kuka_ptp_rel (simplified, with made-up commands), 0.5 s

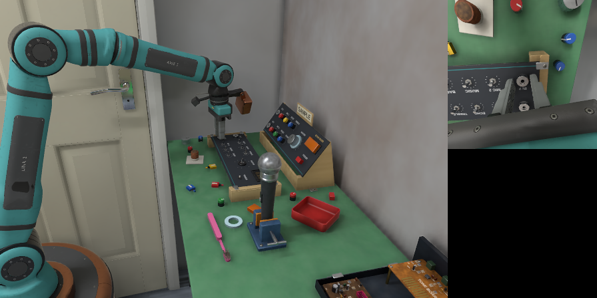R joints -38 14 96 0 70 12, 630 443 60, 1 0 -100, -44 90 0, 27. Camera 730 -729 571, -7 90 -44, 100 7 -1

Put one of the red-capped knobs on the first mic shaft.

PTP_REL {A1 -1.14, A2 -9.68, A3 10.99, A4 -0.72, A5 -17.63, A6 -7.57}
